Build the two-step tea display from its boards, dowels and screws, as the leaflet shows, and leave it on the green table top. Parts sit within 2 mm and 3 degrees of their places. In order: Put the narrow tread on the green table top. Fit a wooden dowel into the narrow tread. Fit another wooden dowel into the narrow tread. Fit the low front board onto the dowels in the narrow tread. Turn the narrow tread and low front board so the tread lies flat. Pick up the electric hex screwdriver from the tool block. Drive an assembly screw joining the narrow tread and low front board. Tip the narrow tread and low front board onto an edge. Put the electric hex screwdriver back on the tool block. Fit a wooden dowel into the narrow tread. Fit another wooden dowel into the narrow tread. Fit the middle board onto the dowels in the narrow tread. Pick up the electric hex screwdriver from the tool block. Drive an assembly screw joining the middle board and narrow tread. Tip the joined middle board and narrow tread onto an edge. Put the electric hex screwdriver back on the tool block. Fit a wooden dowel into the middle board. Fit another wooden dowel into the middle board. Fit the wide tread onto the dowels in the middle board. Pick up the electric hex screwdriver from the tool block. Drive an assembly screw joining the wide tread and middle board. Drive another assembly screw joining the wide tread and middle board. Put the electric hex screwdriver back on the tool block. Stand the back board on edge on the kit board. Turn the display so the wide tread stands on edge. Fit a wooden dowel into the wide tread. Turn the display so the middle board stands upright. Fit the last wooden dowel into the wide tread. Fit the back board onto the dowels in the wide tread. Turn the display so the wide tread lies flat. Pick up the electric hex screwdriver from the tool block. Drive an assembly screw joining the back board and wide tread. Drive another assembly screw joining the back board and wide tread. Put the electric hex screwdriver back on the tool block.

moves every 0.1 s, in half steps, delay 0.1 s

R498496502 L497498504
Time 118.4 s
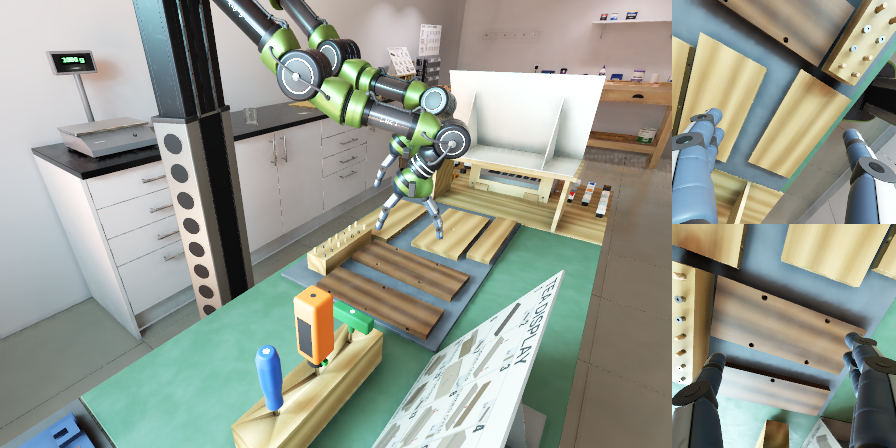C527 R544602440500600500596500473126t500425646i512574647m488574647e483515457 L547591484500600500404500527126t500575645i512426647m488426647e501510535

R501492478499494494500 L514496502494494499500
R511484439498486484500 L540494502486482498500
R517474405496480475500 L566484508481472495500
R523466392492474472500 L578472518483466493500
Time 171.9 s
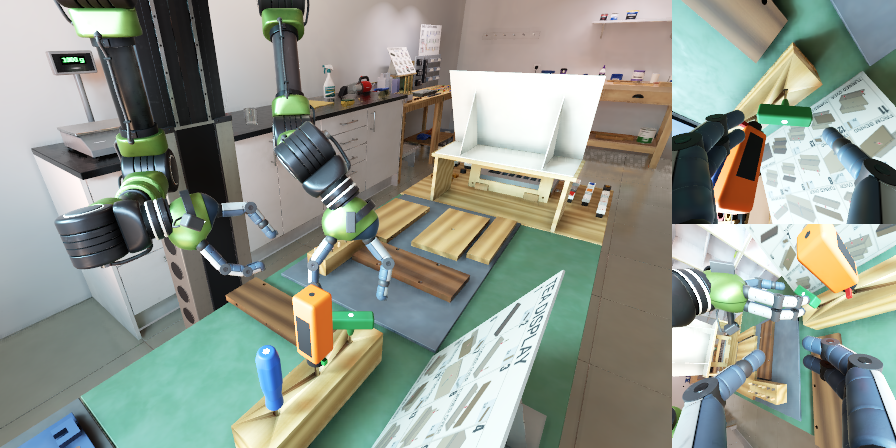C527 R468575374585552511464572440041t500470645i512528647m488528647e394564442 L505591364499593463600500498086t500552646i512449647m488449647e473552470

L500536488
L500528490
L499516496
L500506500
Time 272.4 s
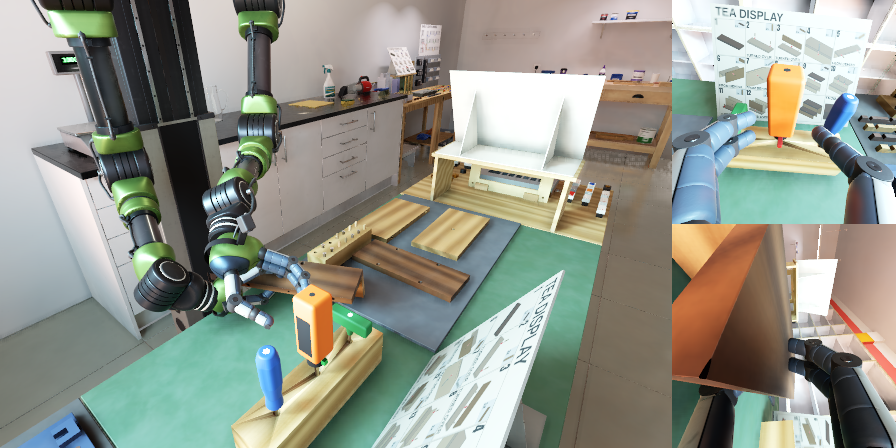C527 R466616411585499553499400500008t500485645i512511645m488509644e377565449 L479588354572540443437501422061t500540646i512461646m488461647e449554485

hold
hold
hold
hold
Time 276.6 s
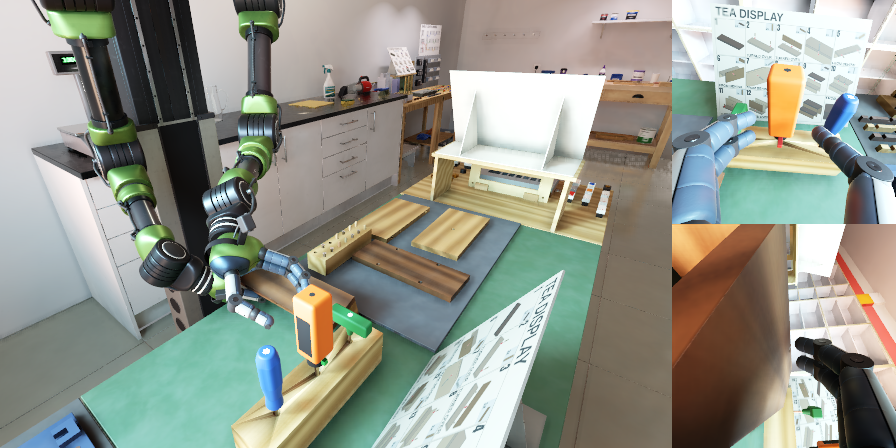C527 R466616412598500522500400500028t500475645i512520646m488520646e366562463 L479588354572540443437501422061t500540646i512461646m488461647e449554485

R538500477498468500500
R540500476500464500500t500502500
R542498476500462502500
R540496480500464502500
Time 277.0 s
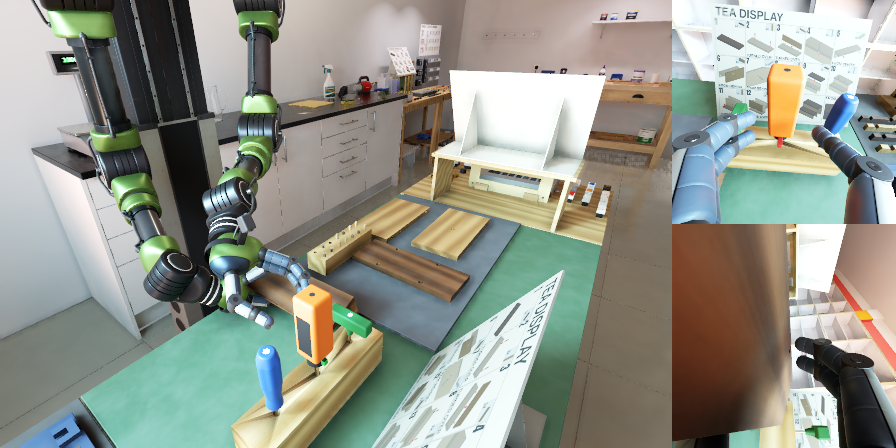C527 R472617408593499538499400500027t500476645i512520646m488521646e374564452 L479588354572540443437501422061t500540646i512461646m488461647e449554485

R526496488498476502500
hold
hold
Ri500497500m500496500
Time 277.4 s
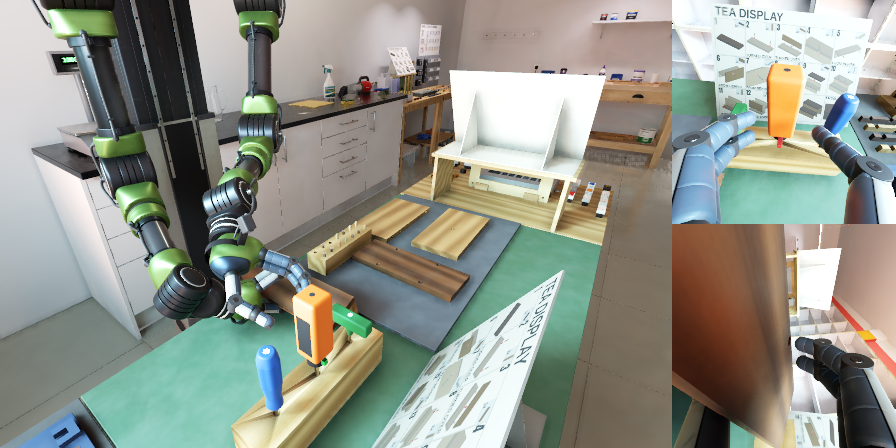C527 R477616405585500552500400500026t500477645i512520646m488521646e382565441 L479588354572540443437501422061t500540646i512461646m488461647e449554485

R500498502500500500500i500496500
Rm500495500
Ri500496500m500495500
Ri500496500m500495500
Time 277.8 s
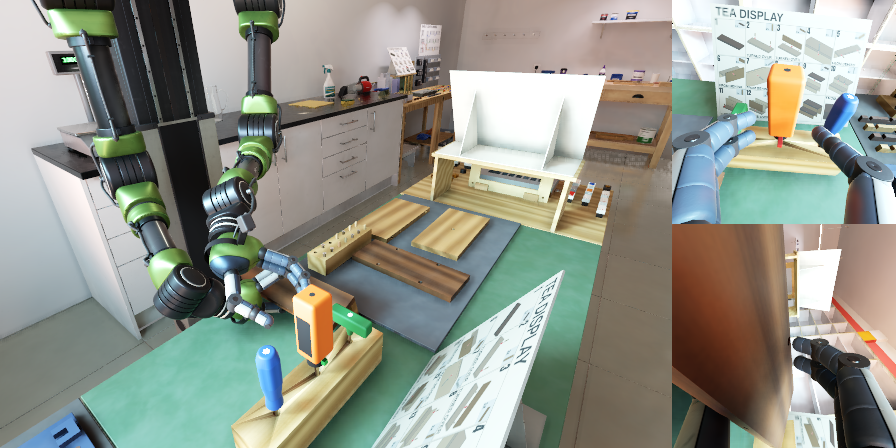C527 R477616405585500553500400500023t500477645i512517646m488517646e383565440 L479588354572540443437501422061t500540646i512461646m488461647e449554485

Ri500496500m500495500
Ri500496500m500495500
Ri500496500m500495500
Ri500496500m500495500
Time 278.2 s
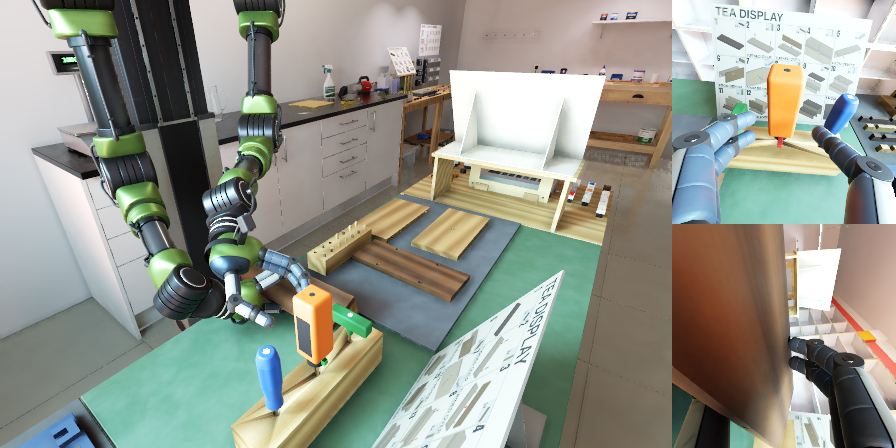C527 R477616405585500553500400500018t500477645i512513646m488511647e383565440 L479588354572540443437501422061t500540646i512461646m488461647e449554485

Ri500496500m500495500
Rt500507498i500495498m500495498
Rt500525489i500483491m500482490
Rt500538478i500472483m500471482
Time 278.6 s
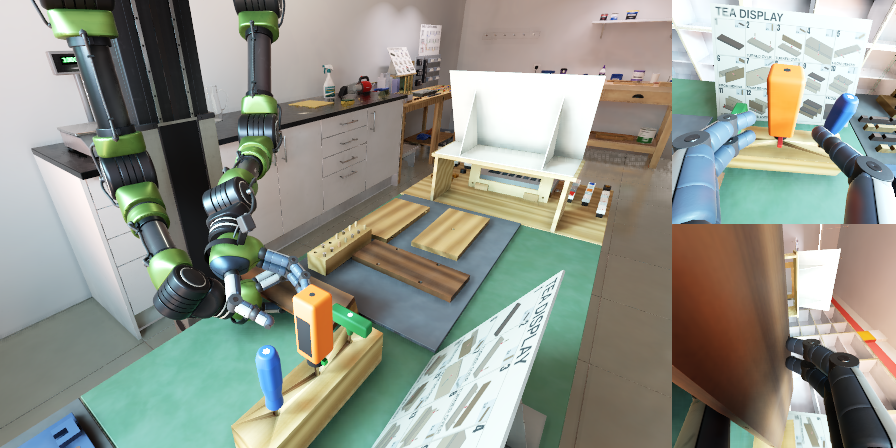C527 R477616405585499553500400500012t500480645i512510646m488507646e383565440 L479588354572540443437501422061t500540646i512461646m488461647e449554485

Rt500540474i500468480m500468479
Rt500538476i500470482m500470480
Rt500532482i500474486m500474484
Rt500534481i500473485m500472483
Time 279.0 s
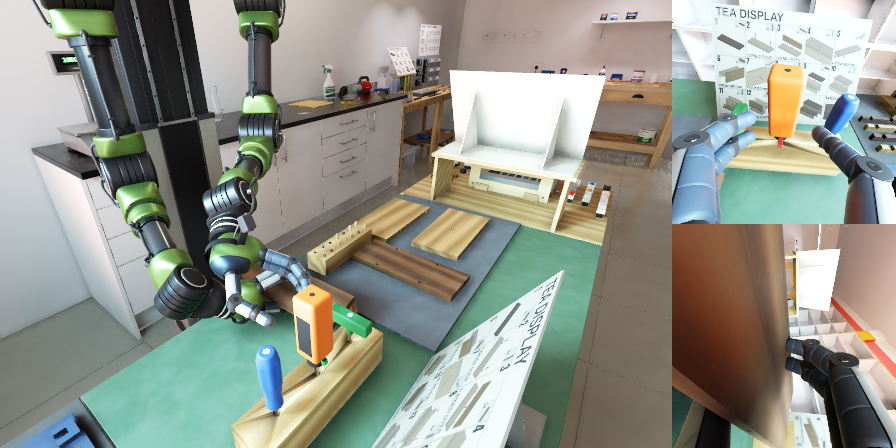C527 R477616406585499553499400499010t500481644i512509645m488506646e383565440 L479588354572540443437501422061t500540646i512461646m488461647e449554485

Rt500537477i500470482m500470481
Rt500534481i500473485m500473484
Rt500537477i500470482m500470481
Rt500538475i500469481m500468479
Rt500535479i500472483m500471482
Rt500538475i500469481m500468479
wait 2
R501500506 L516514539
R505500509 L531530578502502500500
R506500511 L542542606
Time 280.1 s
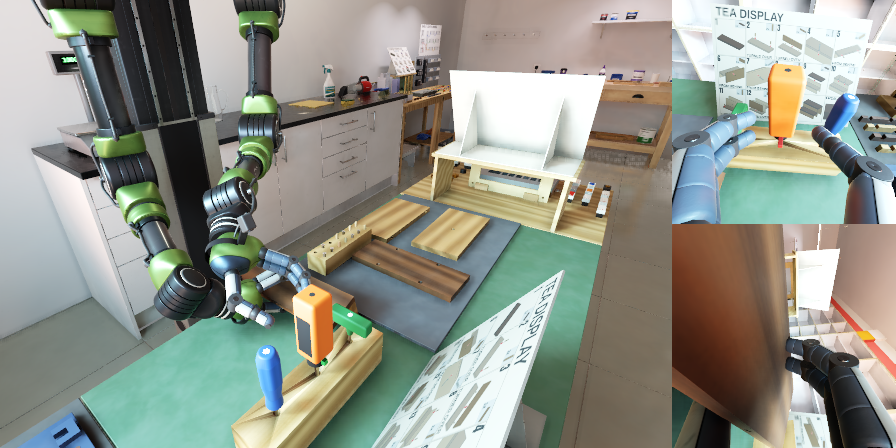C527 R477616406585499553499400499010t500481644i512509645m488507646e383565440 L480588355572540443437501422061t500540646i512461646m488461647e449554487

R508500513 L546540610
R508500515 L548542609
R508502515t500536477i500468480m500467478 L546542606498500500500
R508502513 L546544606
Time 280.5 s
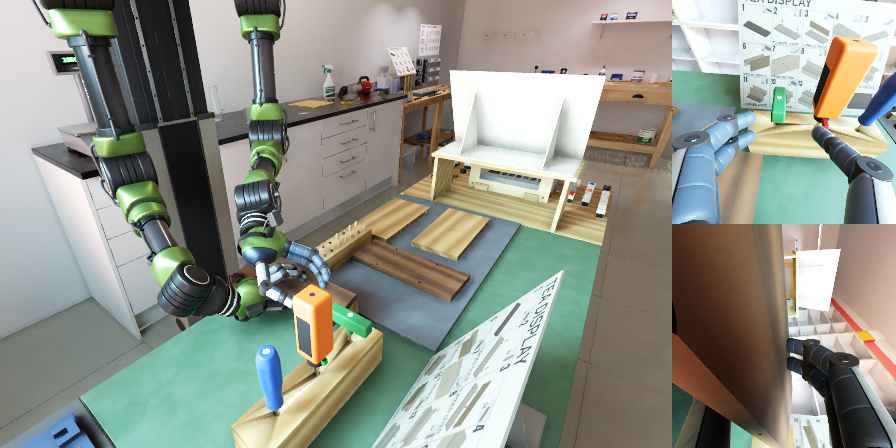C527 R479616407585499552499400500009t500483642i512509646m488508646e382565441 L488596374571541443437501423061t500540646i512461646m488461647e451562505

R506504513t500535479m500465477 L543540602496498499500
R504504511 L530528569
Rt500533481i500467479m500464476 L515512535
hold
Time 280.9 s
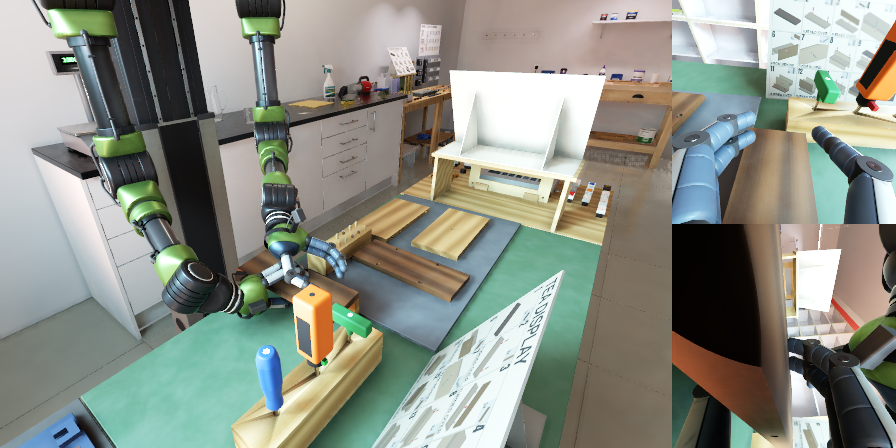C527 R480616409585499552499400500008t500484642i512510646m488509646e382565441 L495603391571540442437500423061t500540646i512461646m488461647e451564520

hold
hold
hold
Ri500466478m500463475
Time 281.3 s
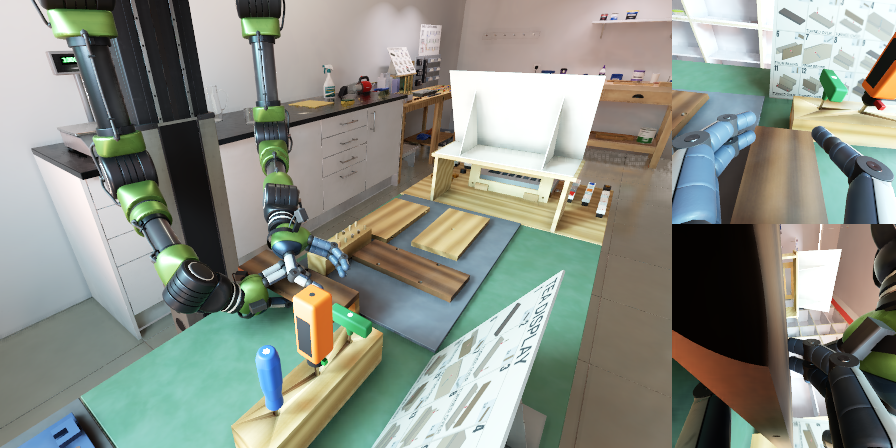C527 R480616409585499552499400500008t500484642i512510646m488509647e382565441 L496603392571540442437500422061t500540646i512461646m488461647e450565521

L500500500
hold
L500500500
hold
hold
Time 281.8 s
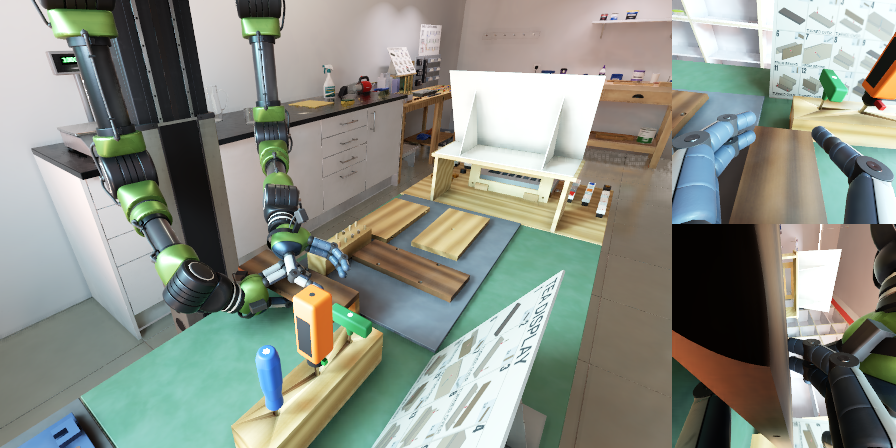C527 R480616409585499552499400500008t500484642i512510646m488509647e382565441 L496604392571540442437500422061t500540646i512461646m488461647e450565521

R503504509 L502500500509500509500
R504504511t500532482i500466477m500462474 L504502499517500519500
L506502499522500528500
L506504499524500530500
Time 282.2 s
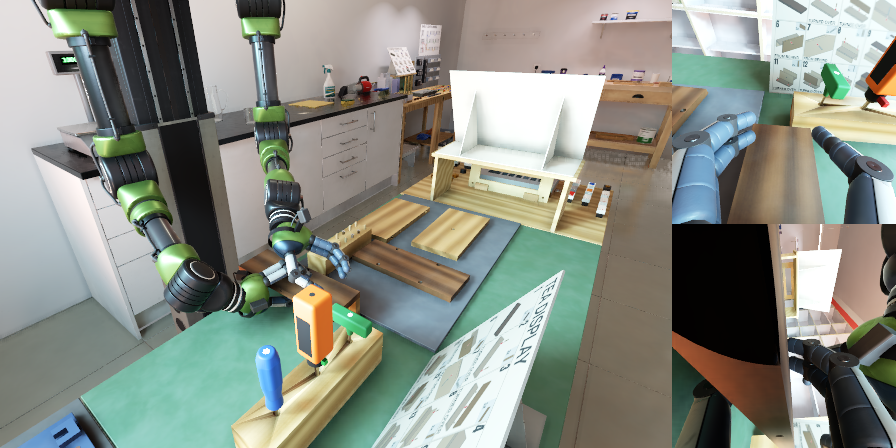C527 R480615409585499552499400500008t500484642i512510646m488509647e382565441 L496604392568548445437501422061t500540646i512461646m488461647e451564520

L504504499522500530500
L504506499520500525500
L504512501515500519500
Rt500531484i500465477m500462473 L502516500
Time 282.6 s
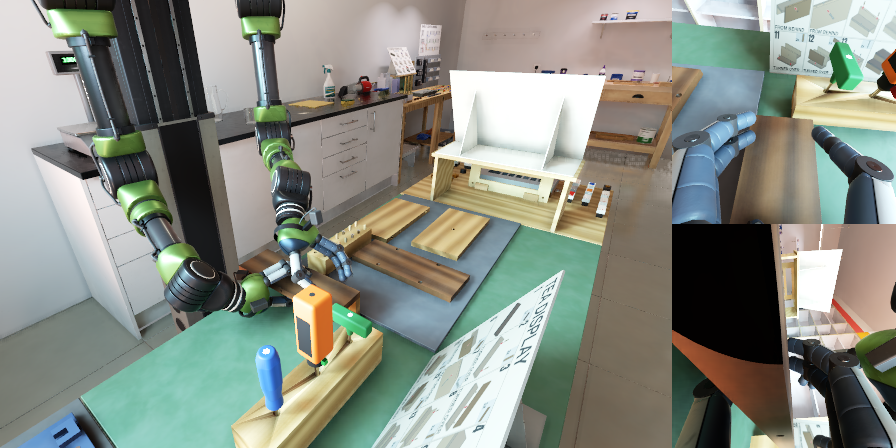C527 R480615409585500552499400501008t500484642i512510646m488509647e382565442 L497606391558566453437500422061t500540646i512461646m488461647e453564515

L502520502
L500520502
hold
L499510504
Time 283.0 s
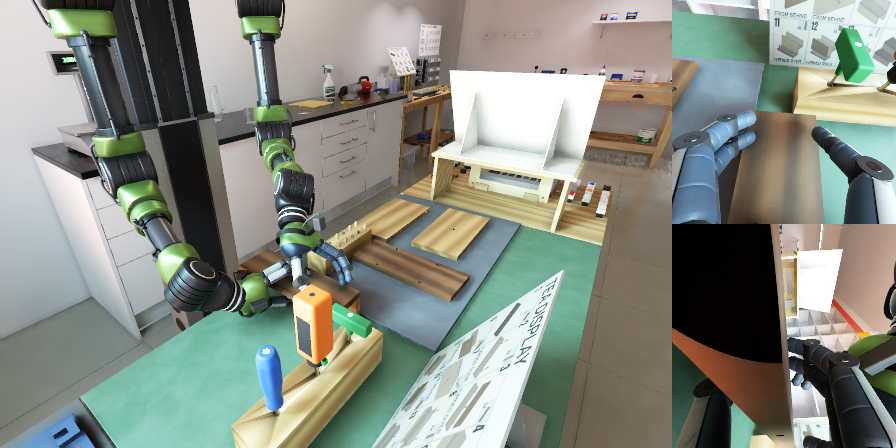C527 R480615409585500552499400501008t500484642i512510646m488509647e382565442 L497609391557568454437501422061t500540646i512461646m488460646e453563513

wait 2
Rt500516493i500480490m500478488 Lm500501501
Rt500499500i500499500m500499500
Rt500498500i500501500m500501500
Rt500497500i500502499m500501499
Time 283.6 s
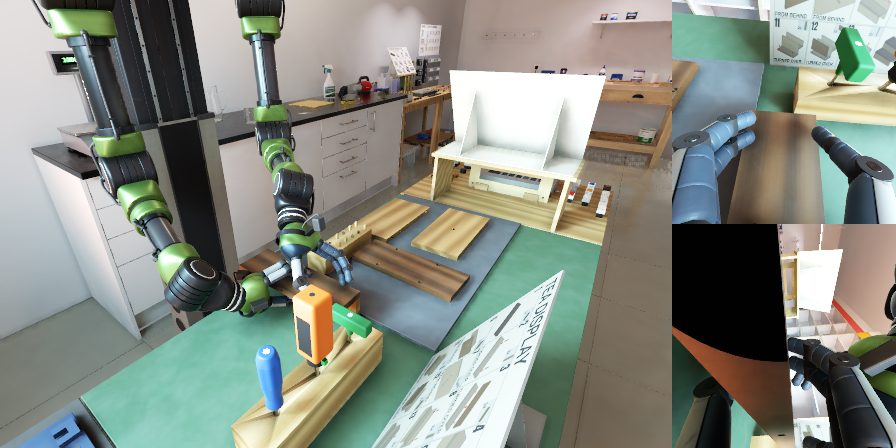C527 R480616409585500552499400501010t500484642i512511647m488511647e382565442 L497609391557568455437501422062t500540646i512461646m488460646e453563513

Rt500496500i500502499m500501499
Rt500496501m500501499
Rt500496501
Rt500496501
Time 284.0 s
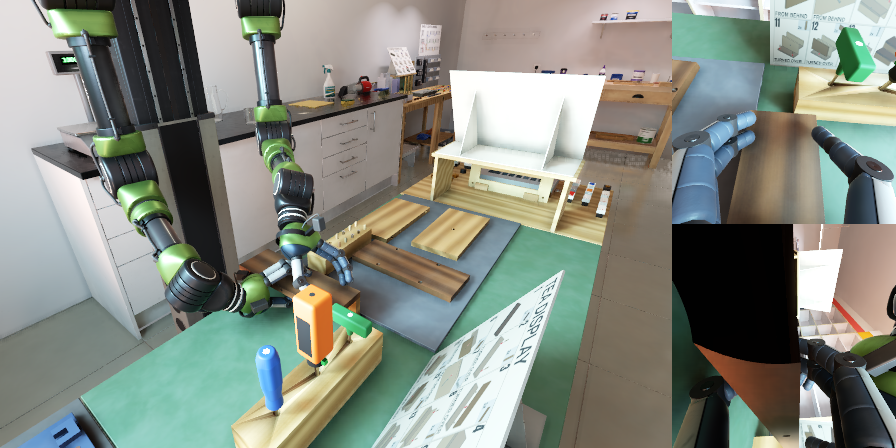C527 R480616410585500552500400500017t500482641i512515647m488515647e382565442 L497609391558568455437502422061t500540646i512461646m488460646e453563513

Lm500502501
Rt500496501
Rm500498499
Rt500496501i500499499
R495500495t500496501
R483500479t500496502 Lm500502501
R478500474t500497504i500501501m500499500
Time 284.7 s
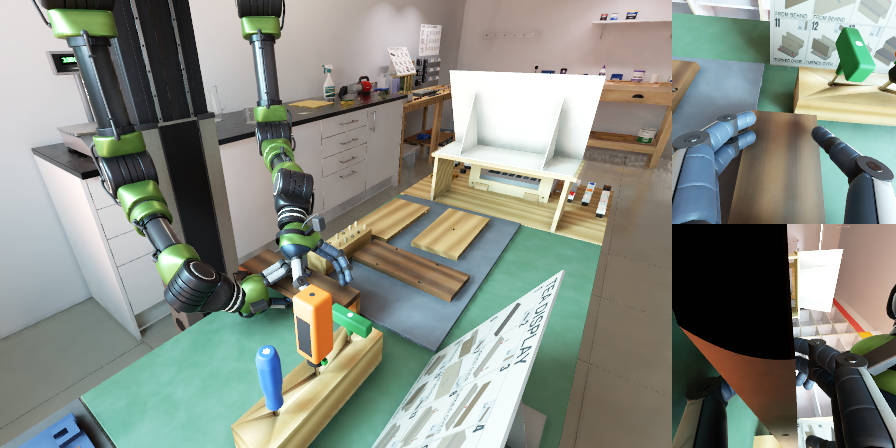C527 R480616409585500553500400500021t500477642i512515646m488515647e382565441 L497609391558568455437502422061t500540646i512461646m488462646e453563513

R485498481t500499503m500499500
Rt500502502m500501500 Lm500498501
Rt500504500m500501500 Lm500498502
Rt500505500 Lm500497502
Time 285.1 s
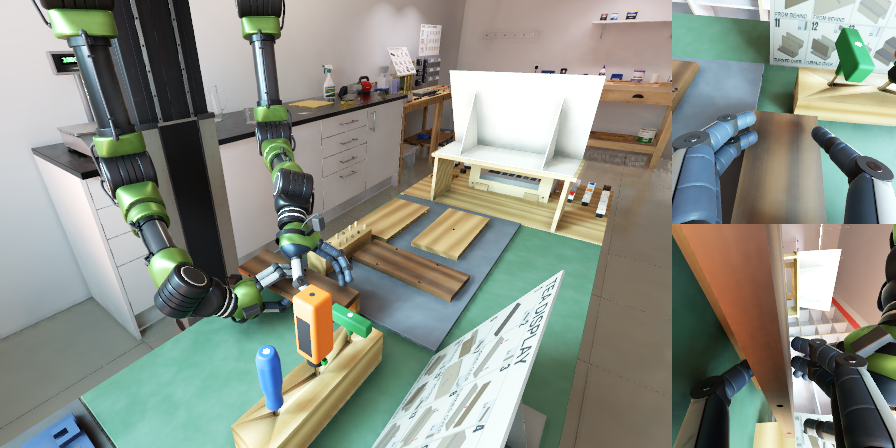C527 R477616406585500553500400500022t500477646i512516647m488515647e383565440 L497609391557568455437502422060t500540646i512461646m488464646e453563513

R500500502t500505500
Rt500505500 Lm500497501
Rt500505500
R500500500t500505500
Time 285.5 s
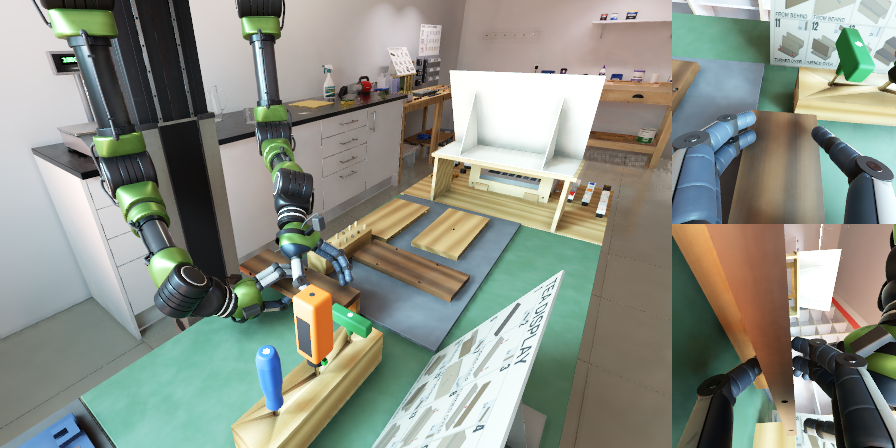C527 R477616406585500553500400500016t500483646i512516647m488515647e383565440 L497609391558568455437502422061t500540646i512461646m488461647e453563513

Rt500505500
Rt500501500i500499500m500499500
Rt500516492i500486495m500487495
Rt500531480i500474487m500474487 Lm500499500
Rt500539470i500466481m500466481
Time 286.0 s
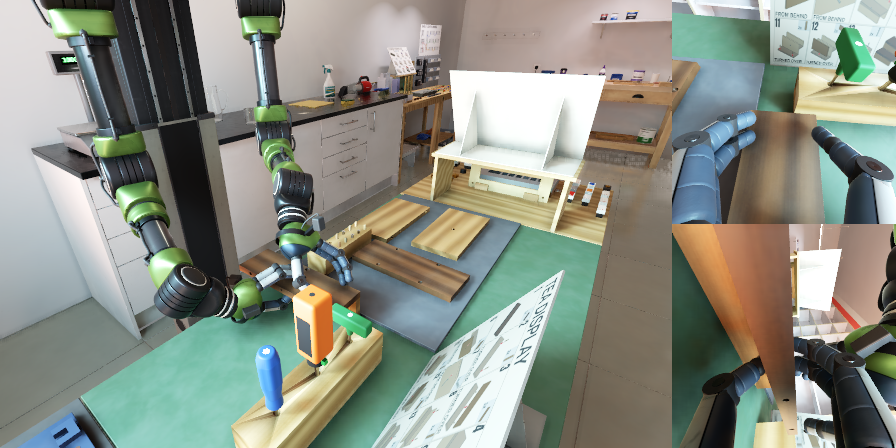C527 R477616406585500553500400500010t500487645i512514646m488514646e383565440 L497609391558568455437502422061t500540646i512461646m488461647e453563513

Ri500468481m500468481
Rt500537472i500467481m500467481
hold
hold
Lm500499501
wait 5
L500482502
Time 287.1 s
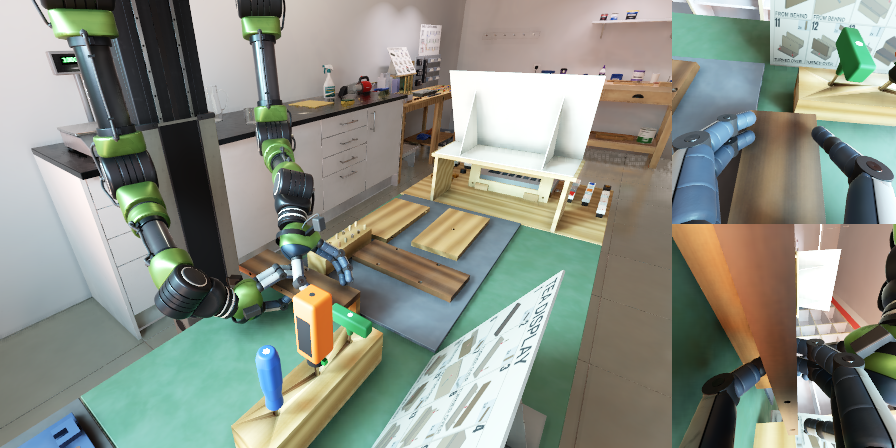C527 R477616406585500553500400500008t500488644i512513646m488513646e383565440 L497609391557568455437502422061t500540646i512461646m488461646e453563513

L496456497498498502500
L484438469495494493500m500500501
L467438438494492485500m500501500
L453448412489492480500
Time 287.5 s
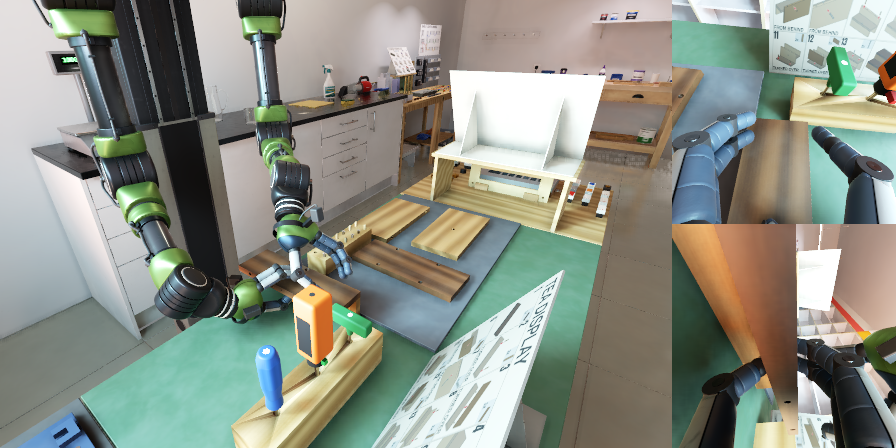C527 R477616406585500553500400500008t500488644i512513646m488513646e383565440 L495601386561566455439502421062t500540646i512461646m488460647e453563510

L448452401485494477500m500501499
L447458399483498477500
L447458399481502477500
Rt500536474 L449458399477508478500
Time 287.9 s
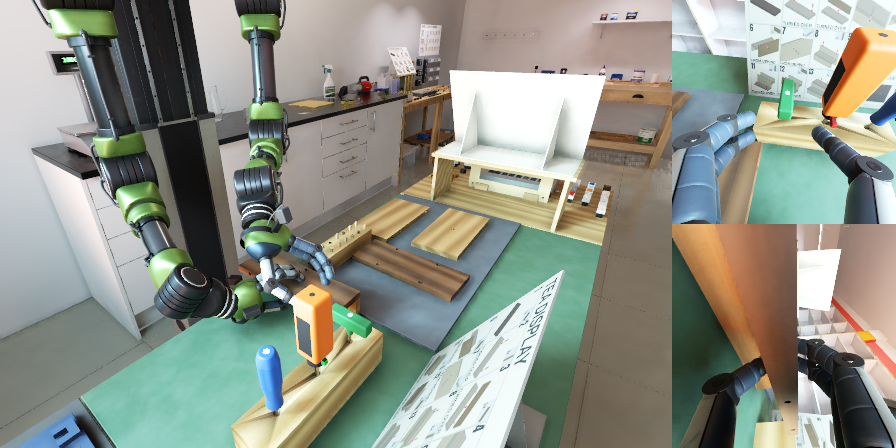C527 R477616406585500553500400500008t500489644i512513646m488513646e383565441 L487593370570554452442503419061t500540646i512461646m488461647e452560499

L452460406477512480500
L467472436484510487500
L482486471
hold
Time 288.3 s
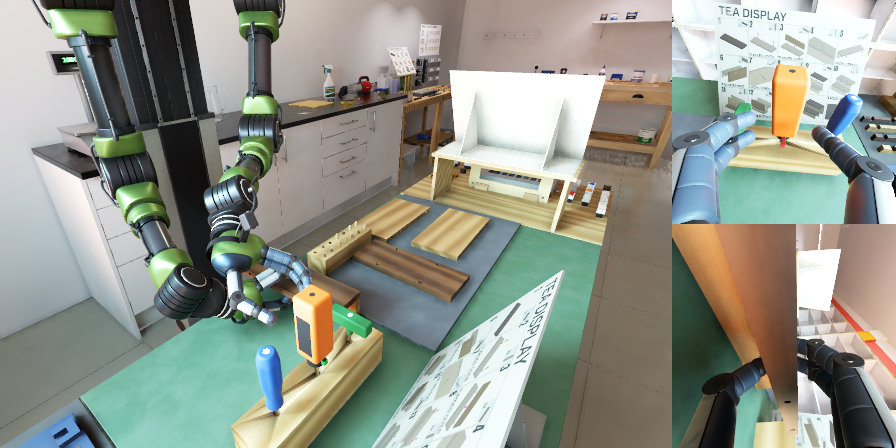C527 R477616406585500553500400500008t500488644i512513646m488513646e383565441 L480587354572540443438500422061t500540646i512461646m488461646e449554486

hold
L499498504500502500500
hold
hold
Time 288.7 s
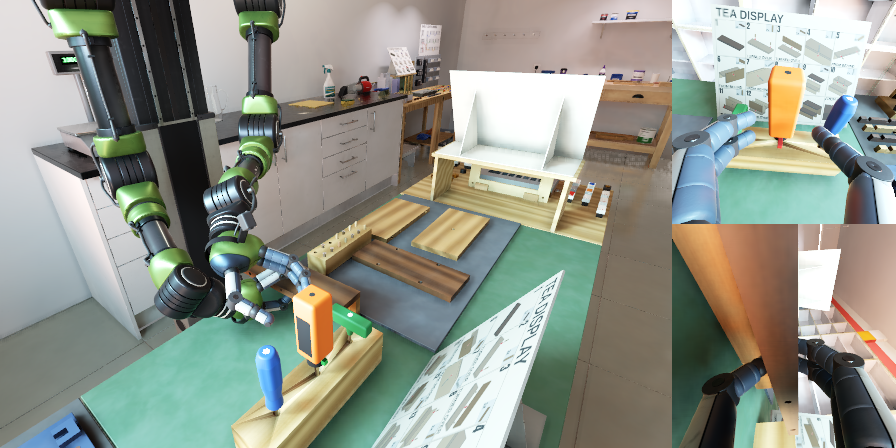C527 R477616406585500553500400500008t500488644i512513646m488513646e383565441 L479587354571540442437500422061t500540646i512461646m488461646e449554486

hold
L518510491498498498500
L534522479
L541524472
